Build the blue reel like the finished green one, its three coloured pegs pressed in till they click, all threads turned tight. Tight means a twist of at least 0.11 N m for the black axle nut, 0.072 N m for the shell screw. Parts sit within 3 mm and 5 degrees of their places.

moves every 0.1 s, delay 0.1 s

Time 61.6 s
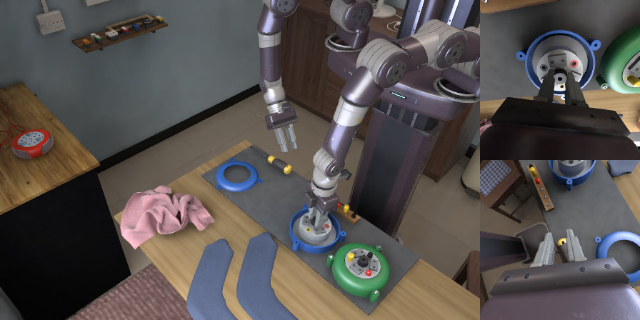C542 R546715505528579446412500453027e533600538 L562729440499600500520500402024e584605451

L502501500499557500500
L502501500499558500500
L501501500499558499500
L501501500499558500500
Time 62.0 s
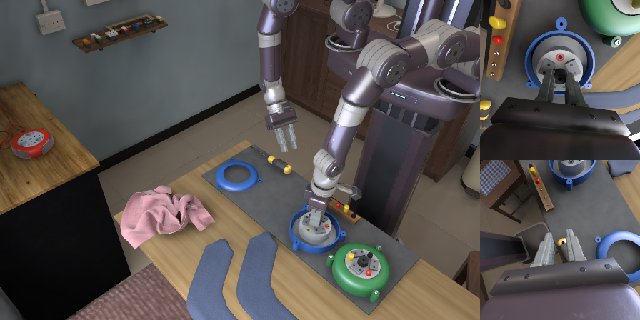C542 R546715505528579446412500453027e533600538 L562729440499600500437500422024e584606450

L501501500499558500500
L501501500498557500500
L501501500499557500500
L501501500499558500500
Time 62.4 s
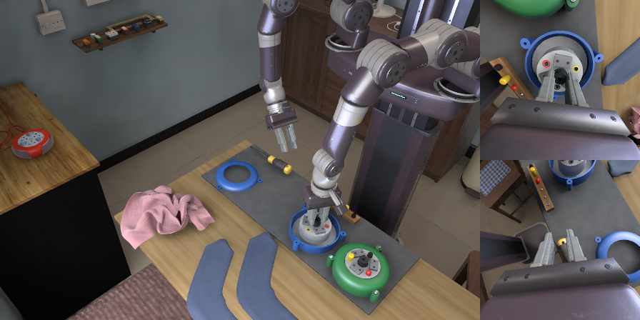C542 R546715505528579446412500453027e533600537 L562729440500600500400500498024e584606451

L501500500499558501500
L501499500499554500510
L501499500500533500507
L502499500500507500500
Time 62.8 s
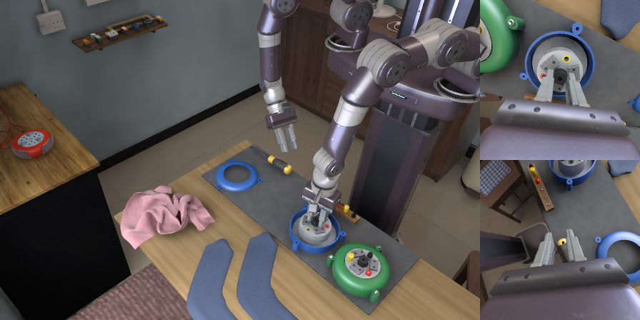C542 R546715505528579446412500453027e533600538 L562729440500600500430500572034e585606451

L502499500500477500500
L501499500501453501500
L501500500501444501500
L501500500501443500500
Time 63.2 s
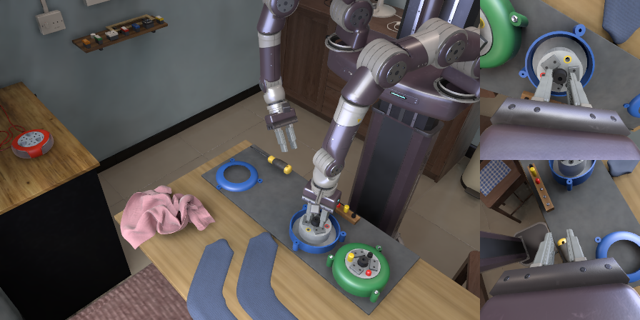C542 R546715505528579446412500453027e533600538 L562729440499600500411499545031e585606451

L501499500501443500500
L501499500500443500500
L501499500500443500500
L501499501501442501500
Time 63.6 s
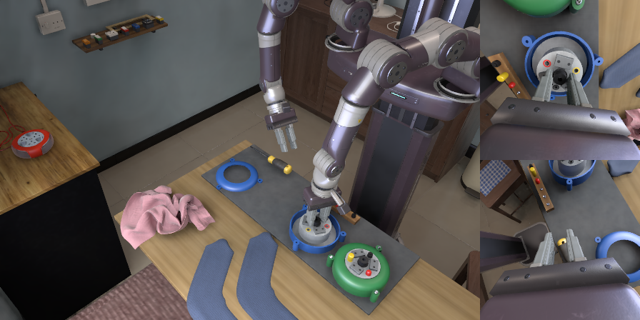C542 R546715505528579446412500453027e533600538 L562729440500600500413500450031e585606451

L501499500501442501500
L501499500501443500500
L501499500501443500500
L501499500501443500500
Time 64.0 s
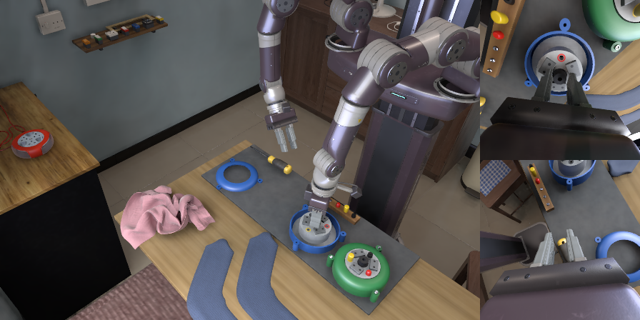C542 R546715505528579446412500453027e533600538 L562729440500600500484500401031e585606451

L501499500500443501500
L501500500500443501500
L501500501501443501500
L502499500501443500500
